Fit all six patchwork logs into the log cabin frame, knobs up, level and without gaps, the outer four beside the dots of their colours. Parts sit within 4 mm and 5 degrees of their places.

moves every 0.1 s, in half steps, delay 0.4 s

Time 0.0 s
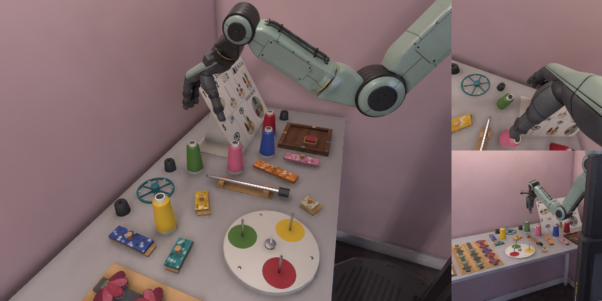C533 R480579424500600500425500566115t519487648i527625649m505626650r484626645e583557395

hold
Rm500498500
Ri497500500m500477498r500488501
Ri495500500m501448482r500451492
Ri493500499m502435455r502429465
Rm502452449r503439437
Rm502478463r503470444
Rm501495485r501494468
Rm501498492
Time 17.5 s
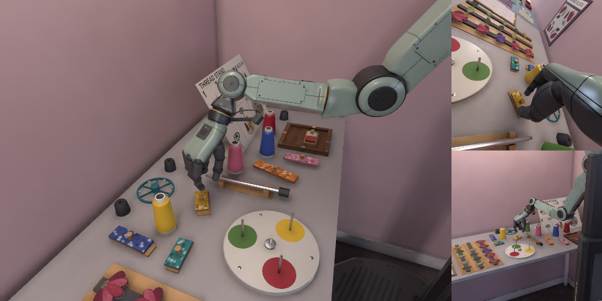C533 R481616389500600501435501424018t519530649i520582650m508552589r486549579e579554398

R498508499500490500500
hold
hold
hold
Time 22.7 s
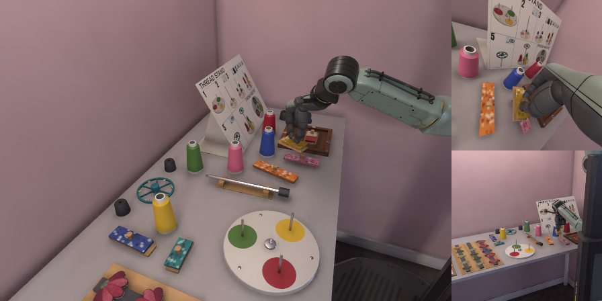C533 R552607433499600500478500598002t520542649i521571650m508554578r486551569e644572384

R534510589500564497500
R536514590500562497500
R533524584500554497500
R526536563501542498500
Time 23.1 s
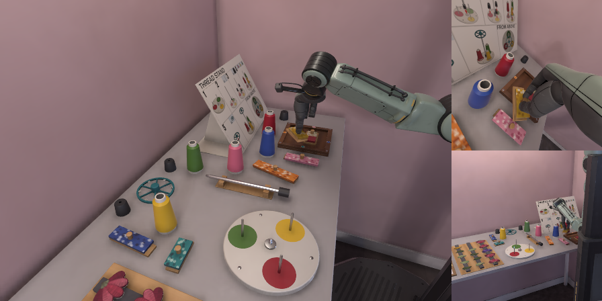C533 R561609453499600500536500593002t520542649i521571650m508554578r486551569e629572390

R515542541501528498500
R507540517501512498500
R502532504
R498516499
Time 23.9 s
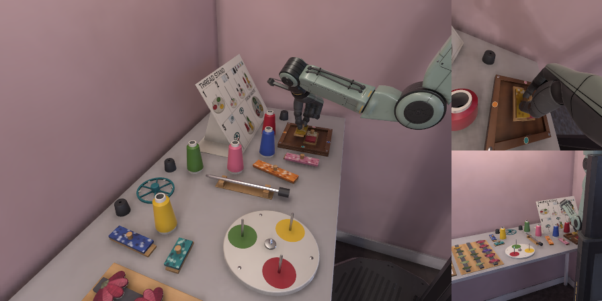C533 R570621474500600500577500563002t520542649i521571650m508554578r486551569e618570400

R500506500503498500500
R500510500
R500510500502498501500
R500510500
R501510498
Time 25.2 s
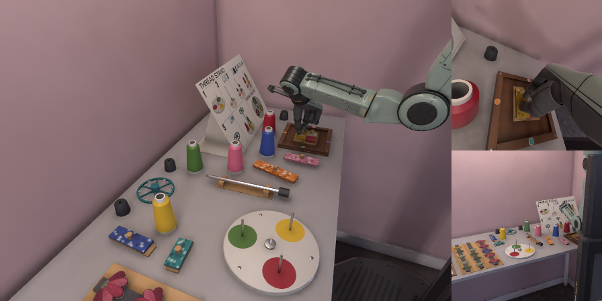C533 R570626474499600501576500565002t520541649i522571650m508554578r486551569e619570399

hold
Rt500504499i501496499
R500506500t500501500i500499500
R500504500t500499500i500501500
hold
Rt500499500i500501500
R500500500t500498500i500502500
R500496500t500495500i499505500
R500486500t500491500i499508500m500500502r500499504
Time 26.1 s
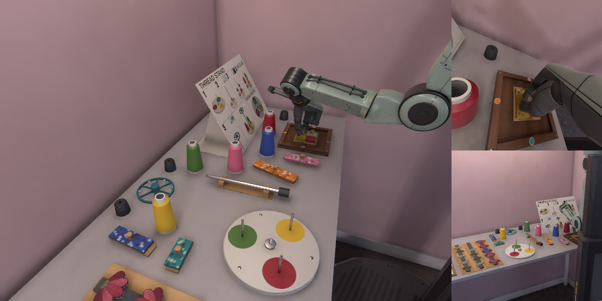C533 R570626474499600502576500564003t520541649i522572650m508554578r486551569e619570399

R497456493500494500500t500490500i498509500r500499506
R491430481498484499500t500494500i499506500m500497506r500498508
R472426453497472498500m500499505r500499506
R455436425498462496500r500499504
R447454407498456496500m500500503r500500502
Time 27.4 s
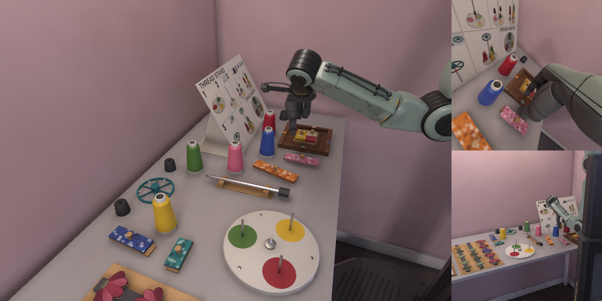C533 R549604437506600501519498598018t520530649i520583650m508552588r486548580e625572389

R441500405498440496500
R437500407501438496500
R434500410501438496500
R430502412501438496500
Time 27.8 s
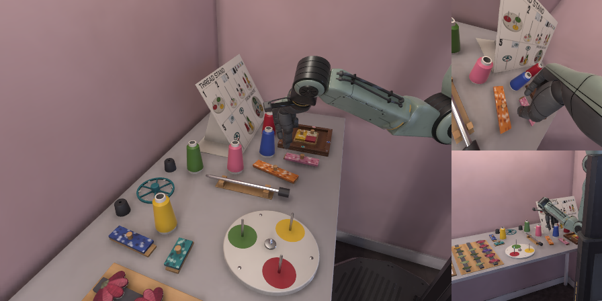C533 R537603416510599504475499597018t520530649i520583650m508552590r486548580e625572386

R426502414502440497500
R424500418501440498500
R420500420501440498500
R419502421503440500500
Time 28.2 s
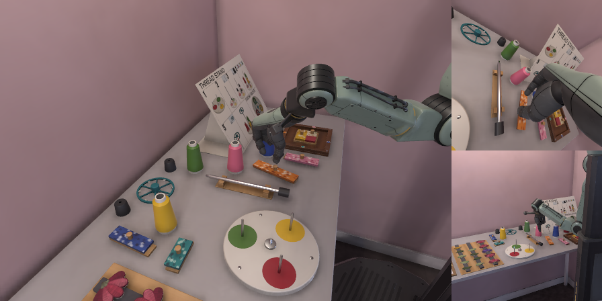C533 R522603397511599510434500575018t520530649i520583650m508553589r486548580e621571384

R418504418503442500500
R418506418503444500500
R417508417503444500500
R417510417503446502500
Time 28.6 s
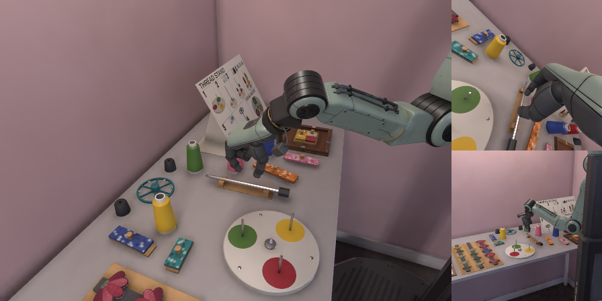C533 R505604380508598518408500539018t520530649i520583650m508553589r486548580e611569380

R414514418503448502500
R417524420502452501500
R424532425500456503500
R441540442499464504500
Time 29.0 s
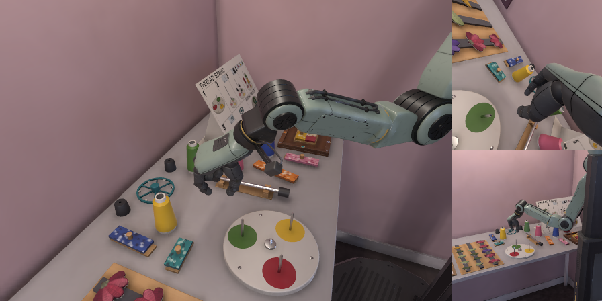C533 R489605365502597523400501504018t520530649i520583650m508553589r486548580e602566377

R459544461499474504500
R480542480500484503500
R493534493
R498522499
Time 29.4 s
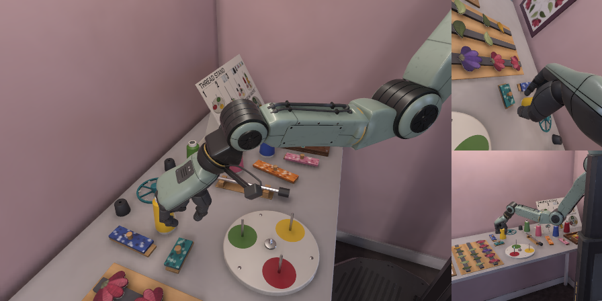C533 R470612347493597525405501467018t520530649i520583650m508553589r486548580e584556371

hold
R500500500499498502500
hold
hold
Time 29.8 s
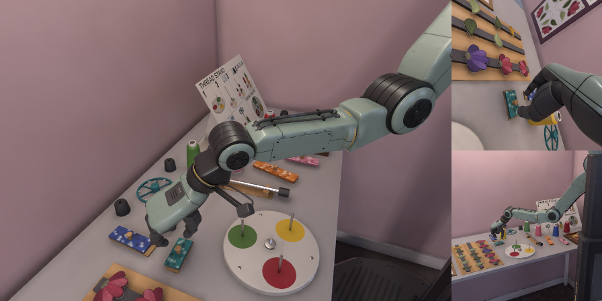C533 R467620344490596525408501461018t520530649i520583650m508553589r486548580e581554370

R500516500t500503500i500497500
R500532500t500507500i501494500
R502536501i501493500
R500530500t500506500i501493500
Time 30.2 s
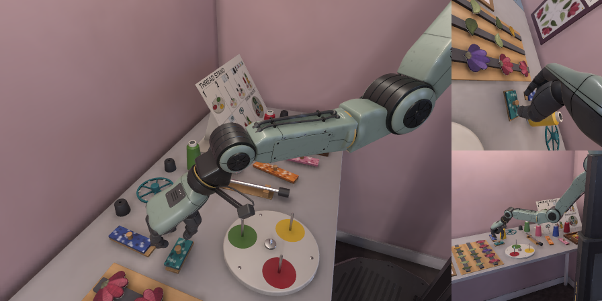C533 R467620344490596524408500460018t520530649i520583650m508553589r486548580e581555370

R500520500t500505500i500494500
R500508500t500505500i500494500
R500502500t500506500i501494500
Rt500501500i501493500
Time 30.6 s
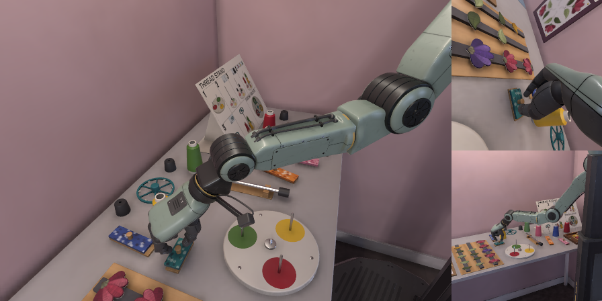C533 R467627344490597524408500460008t520537649i521576651m508553589r486548580e580554370

Rt500503499i501496499
Rt500507497i501493497m500500498r500500498
Rt501510497m500500496r500500496
R502502501i501492498
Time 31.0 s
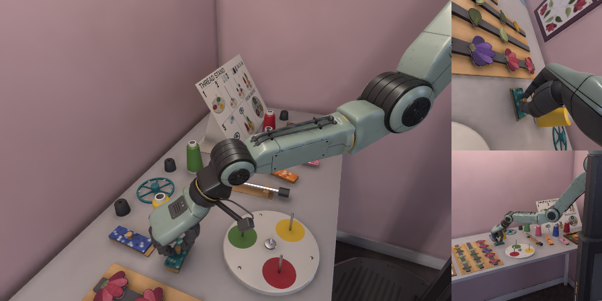C533 R467628344489597524408500460002t520540650i521571651m508553589r486548580e580554370

Rm500500496r500500496
Ri501492498m500500496r500500497
R500496500m500500496r500500497
R500466500m500500496r500501497
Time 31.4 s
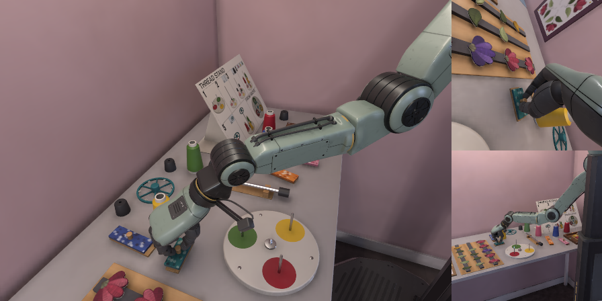C533 R467628344489597524408500460001t520541649i521570650m508553586r486548576e580554370

R503432502500502500500
R517418515500508500500i501493498m500500497r500501498
R534424527500514500500i501492498r500501498
R547434541500520500500r500501498
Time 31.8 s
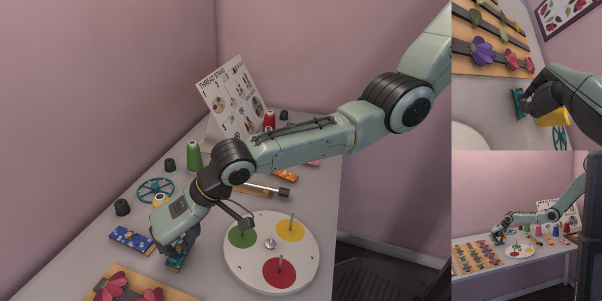C533 R467625344490597524408500460001t520541649i521570651m508553581r486549573e581554370

R563450556501524498500
R579464568501528498500r500501499
R589476575501532498500
R591484579501536498500
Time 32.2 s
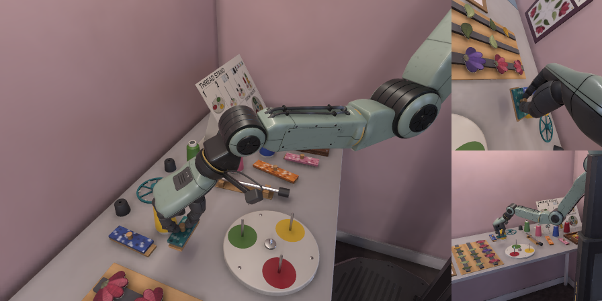C533 R474609350491597524405499469001t520541649i521570651m508553579r486550570e589559373

R592488581501538498500
R590492580501538498500
R591498579501540498500
R592500581501542498500
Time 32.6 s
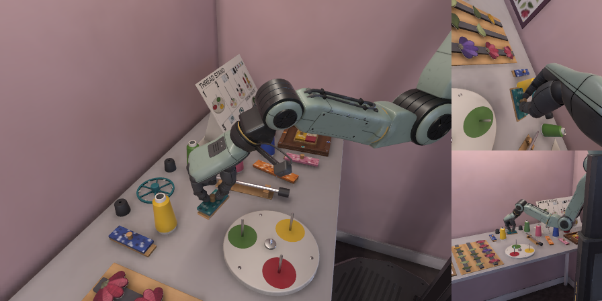C533 R493603365497597525400499492001t520541649i521570651m508553579r486551569e605567378

R589500585502542497500
R585500587502542497500
R580500590501542498500
R575500597501542498500
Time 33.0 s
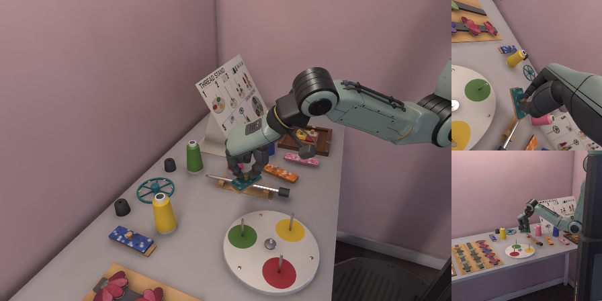C533 R513602382504597525402499521001t520541649i521570651m508553579r486551569e622571383

R570500601501542498500
R566502603501542498500
R564502606501542498500
R564504609502540497500
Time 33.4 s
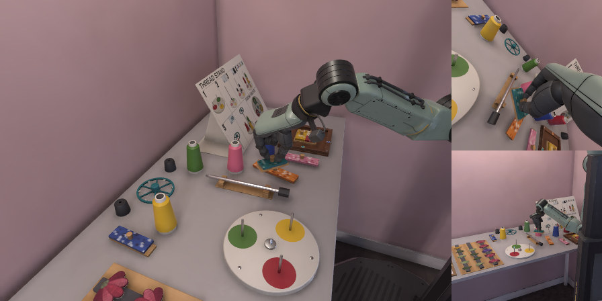C533 R532601402512597522413500550001t520541649i521570651m508553579r486551569e634572386

R564506609504538498500
R563510607503536500500
R563514607503534500500
R562522605503534500500
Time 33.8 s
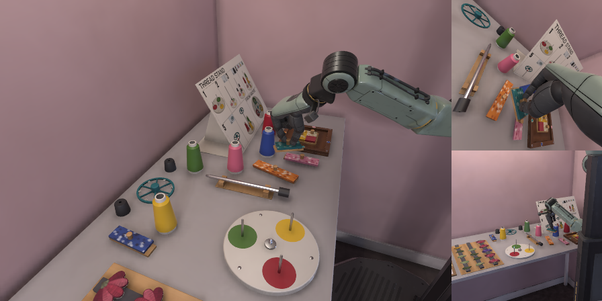C533 R546602424519597516432501574001t520541649i521570651m508553579r486551569e640572386

R559534600503530500500
R551544586503524500500
R535552557503518500500
R518556530504512498500
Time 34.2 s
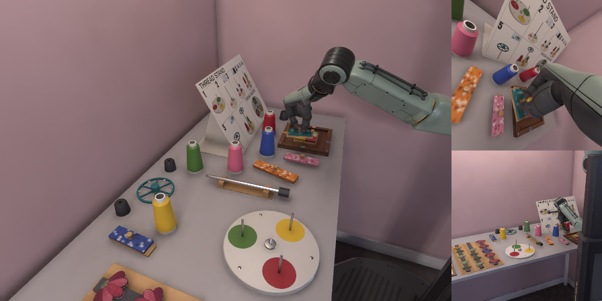C533 R559604444522597512451501587001t520541649i521570651m508553579r486551569e642572384

R506548512
R500534503
R500518500t501507498m500501499
Rt501505499i501494498m500501500r500499501
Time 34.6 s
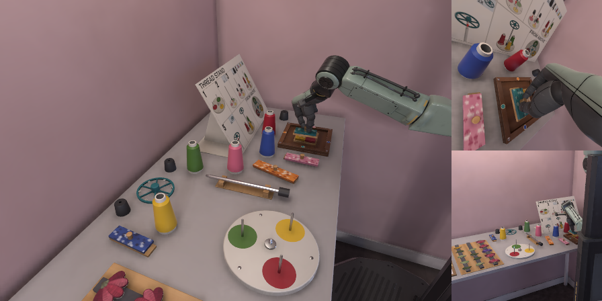C533 R569616459524597508467501594001t520541649i521570651m508553579r486551569e641572383

Rm500500502r500499502
Rm500499503r500499503
R500502500t501507498i501495498m500499503
R500504500502498501500
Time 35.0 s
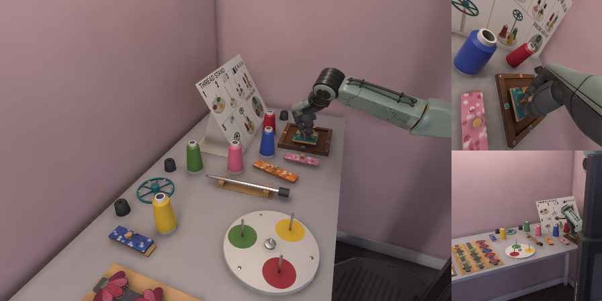C533 R569621460525596509467500594002t520541649i521570651m508554578r486551569e642572383

R500508500
R501510498502498501500
R500510500
R498508499
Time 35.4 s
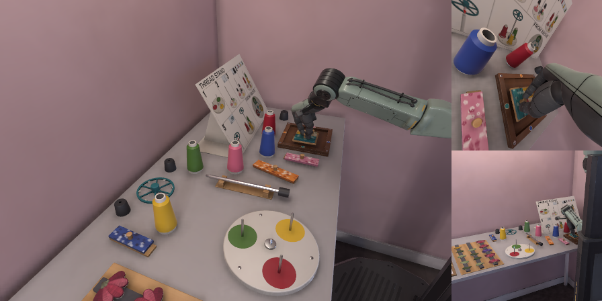C533 R569621460525596509466499594002t520541649i522570651m508553581r486550572e642572383

R497504498
R498504496
R500504497
R500506497
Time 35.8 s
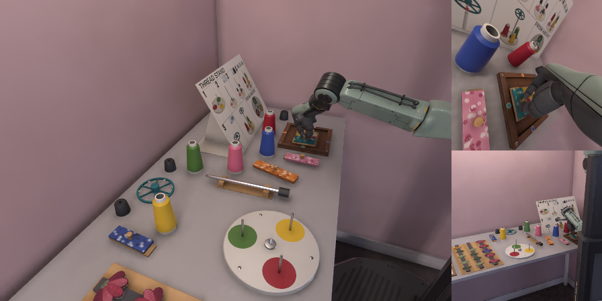C533 R569623460524597510466499594001t520541649i522570650m508553582r486550572e643572382

R500506500
R500508500
R500508500
R500506500
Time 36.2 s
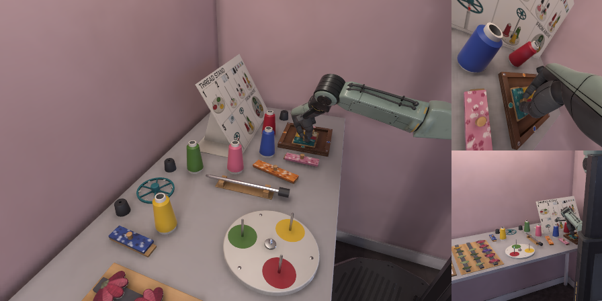C533 R569624459524597510466499594001t520541649i522570650m508553582r486550572e643572382

hold
hold
R500502500t500503499i500496499r500500501
R500504500t500501500i500499500r500500501
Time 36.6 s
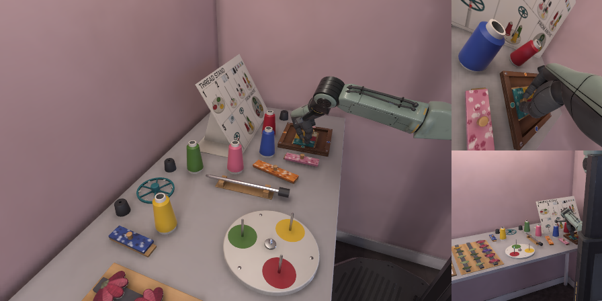C533 R569626459524597510466499594001t520541649i522570650m508553582r486550572e643572382

R500502500t500499500i500501500r500500499
Rr500500499
R500500500t500499500i500501500
R500498500t500499500i500502500
R500494500t500496500i499504500
R500484500t500493500i499508500m500500503r500499503
R500464500t500491500i499509500r500499505
R497442500499502502500t500494500r500499506
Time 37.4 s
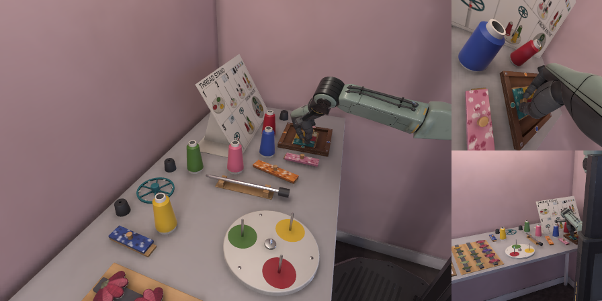C533 R569626459524597510466499594004t520539649i521572651m508553582r486550572e643572382

R486422499498502506500m500500503r500499505
R468410499496502509500
R441422496493504512500m500500503
R416442496493504512500m499500503
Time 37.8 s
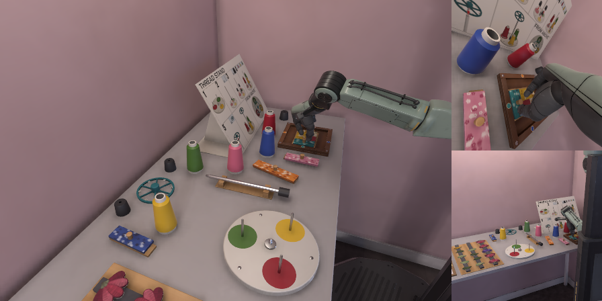C533 R568618459523597510466499594017t519531649i520581650m508553584r486549576e643572383

R400466494493504512500
R394478492494504515500
R401474493494504515500m500500501
R410466494495504514500
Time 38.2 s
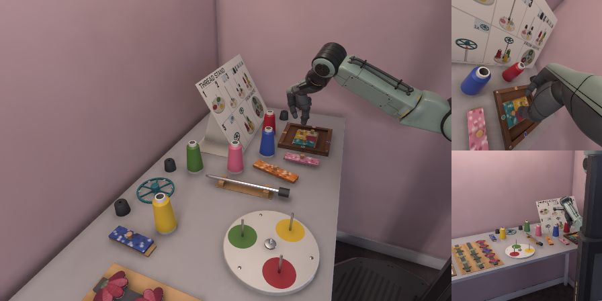C533 R559603458516599507468499595018t519530649i520582651m508553587r486548579e637572386

R425468495496502509500
R439476495497500508500
R455482497498500506500
R467486498499502504500
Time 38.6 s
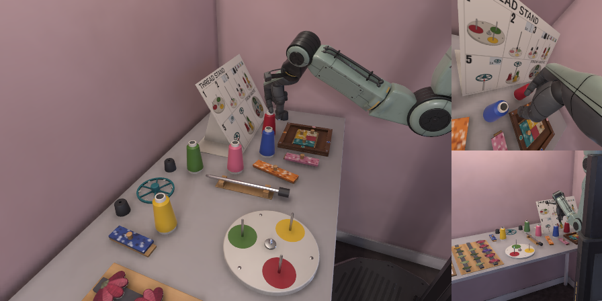C533 R534596457505600502472500596018t519530649i520582651m508552589r486548579e617570395

R483492500
R496496499
hold
hold
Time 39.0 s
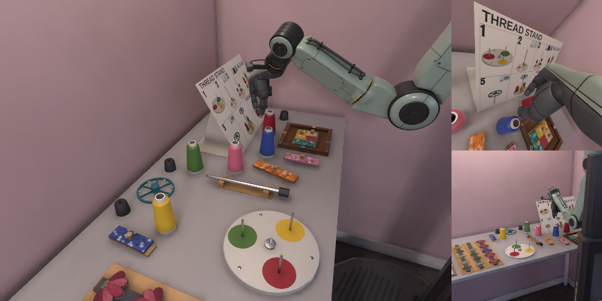C533 R523591456501600500473500596018t519530649i520582651m508552589r486548579e608568398

hold
B502500505
B505500514
B508500524
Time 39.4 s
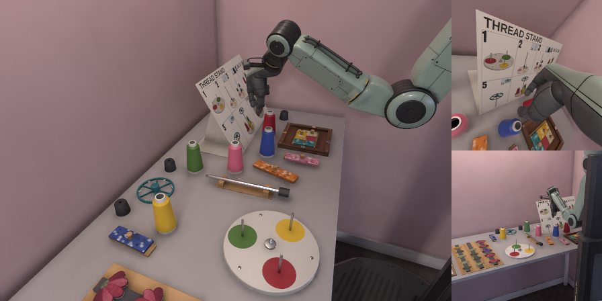C533 R522591456500600500473500596018t519530649i520582651m508552589r486548579e608567398

R497502500 B511500533
R497502498500498500500 B515501541
B518501548
B519501553
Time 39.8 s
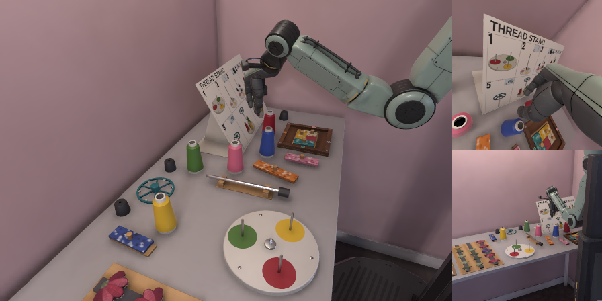C533 R518591452500600500469500595018t519530649i520582651m508552589r486548579e605567398

B521501558
B522501562
B523501563
B523501564
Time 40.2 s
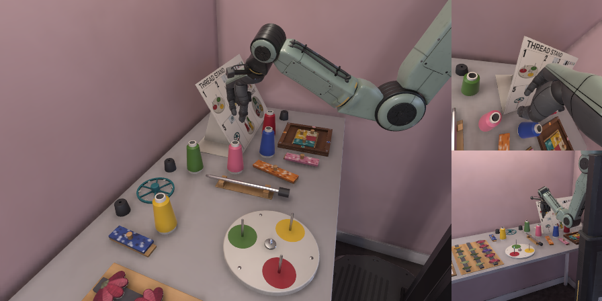C533 R502591437500600500455500589018t519530649i520582651m508552589r486548579e597567395

B523501563
B522501561
B520501557
B518501551
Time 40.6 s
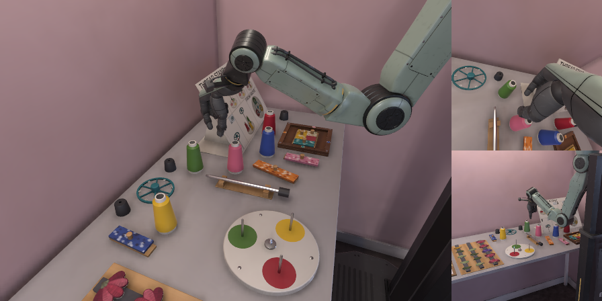C533 R484591413500600500439500579018t519530649i520582651m508552589r486548579e585567390

B516501544
B513501537
B510501528
B507500519
